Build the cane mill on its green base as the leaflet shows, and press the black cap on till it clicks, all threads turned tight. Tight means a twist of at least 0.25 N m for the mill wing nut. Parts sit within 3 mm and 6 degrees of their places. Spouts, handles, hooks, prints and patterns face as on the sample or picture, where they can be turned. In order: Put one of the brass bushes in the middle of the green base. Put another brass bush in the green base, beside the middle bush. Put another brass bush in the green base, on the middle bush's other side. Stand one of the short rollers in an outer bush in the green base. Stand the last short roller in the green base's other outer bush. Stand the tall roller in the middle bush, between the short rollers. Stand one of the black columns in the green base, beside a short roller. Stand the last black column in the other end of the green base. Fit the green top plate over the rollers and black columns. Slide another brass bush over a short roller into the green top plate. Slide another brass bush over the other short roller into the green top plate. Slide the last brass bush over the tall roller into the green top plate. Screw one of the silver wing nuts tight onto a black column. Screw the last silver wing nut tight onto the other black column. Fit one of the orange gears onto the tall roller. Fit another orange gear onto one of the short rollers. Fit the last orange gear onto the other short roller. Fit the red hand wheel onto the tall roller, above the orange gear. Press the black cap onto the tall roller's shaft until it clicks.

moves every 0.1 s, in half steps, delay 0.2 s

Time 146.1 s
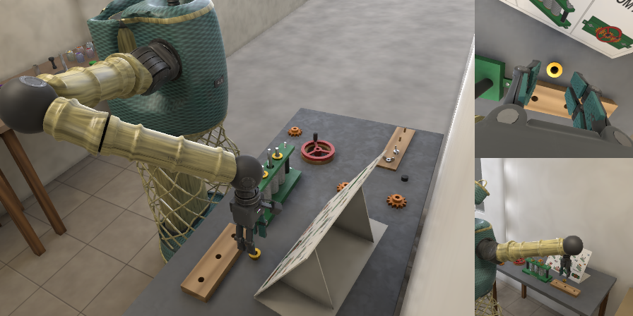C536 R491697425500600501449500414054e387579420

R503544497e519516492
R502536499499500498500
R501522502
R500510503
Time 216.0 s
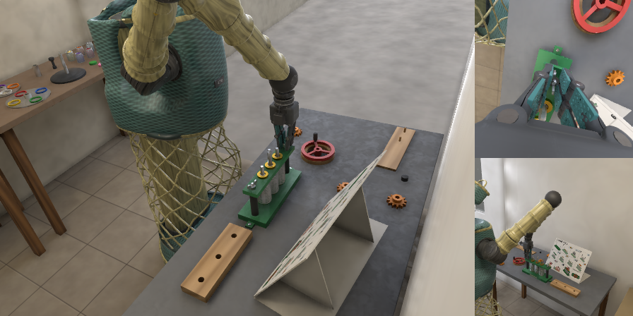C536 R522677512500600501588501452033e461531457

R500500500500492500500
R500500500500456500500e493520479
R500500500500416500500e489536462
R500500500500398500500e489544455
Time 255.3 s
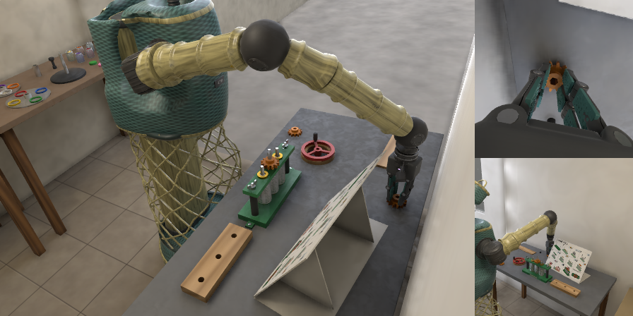C536 R605707469500600500428500570023e509576464

R469438541
R456434560500498500500
R448432566500496500500e465422514
R442436568501496502500e463426512
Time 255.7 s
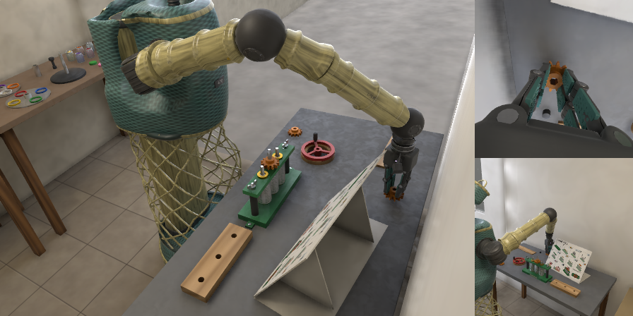C536 R600697475501600500428500569023e504563467

R437438565501496502500e459428513
R434438565501496502500
R430438560501496502500
R426438555501494502500
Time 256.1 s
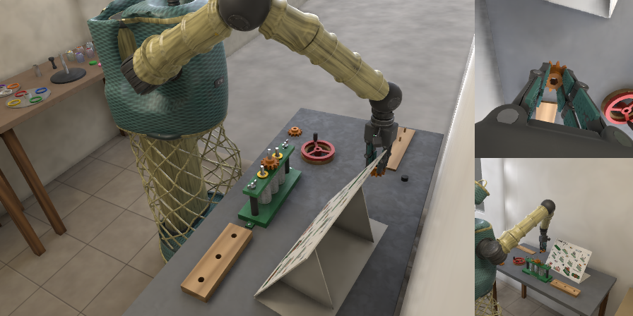C536 R588684489501600500425501567023e495547470

R423438551
R419440543501496502500e437440502
R416440536501494502500
R411442527503494503500
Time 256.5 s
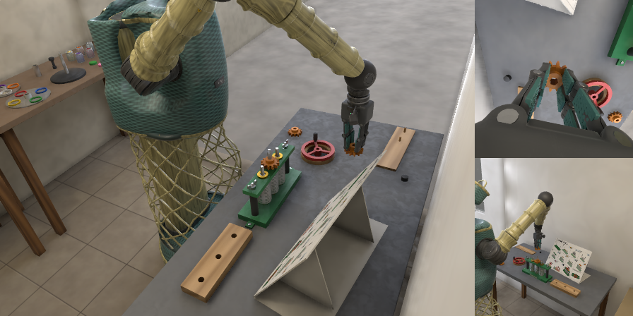C536 R572671500501600500423501564023e483532473

R406444515503494503500
R404446503500494503500
R404450491500494503500
R404454481501494502500e394474468
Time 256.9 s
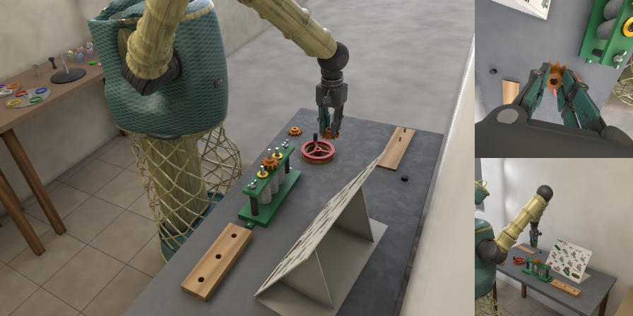C536 R552659505500600501420500560023e465520472

R402460469501494502500e387484461
R402468456501494502500e386490462
R406478448500494503500e387498461
R409486443500496503500e390508461
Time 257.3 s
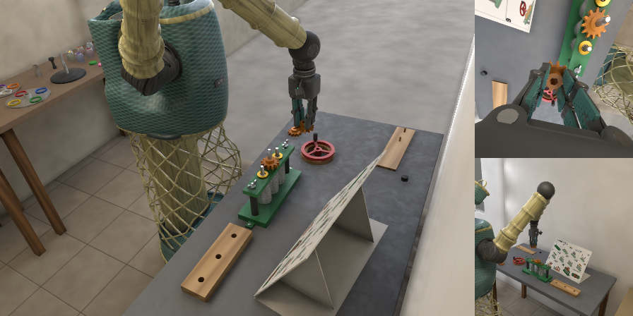C536 R531650500500600501417500556023e441515465

R414500436498496501500e396516461
R417516431498494501500
R428538435
R442558442500498503500
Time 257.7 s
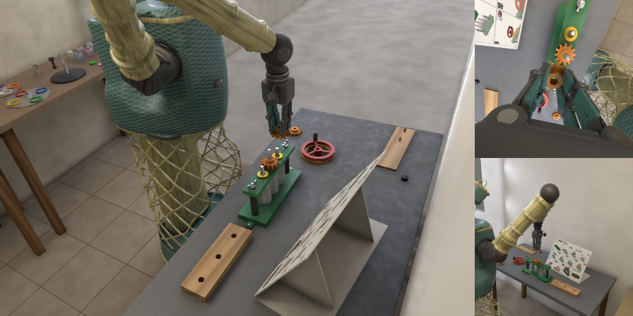C536 R512648487500600501415500553023e418519456

R464568462500498503500
R483564480e522520479
R494538492e521512488
hold
